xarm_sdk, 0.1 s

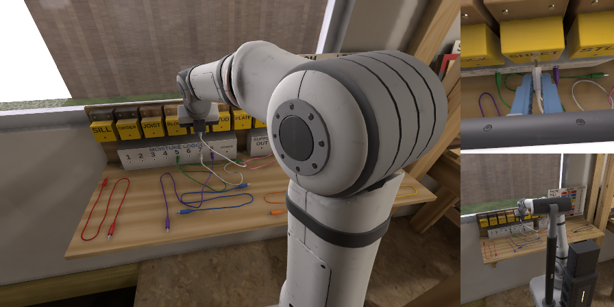R 591 148 160, 49 2 -87, 2 -100 -1, 11. Base. Head -9 38. Camera 9 137 514, 78 -12 -61, -15 -99 0
arm.set_servo_cartesian([591.5, 148.3, 159.6, -179.6, -29.6, 1.1])
arm.set_gripper_position(85)
base.move(0.0, 0.0, 0.0)
head.move(-8.7, 37.8)

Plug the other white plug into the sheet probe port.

arm.set_servo_cartesian([601.5, 147.8, 158.4, -179.6, -29.7, 1.1])
arm.set_gripper_position(0)
base.move(-0.1, 0.0, 0.0)
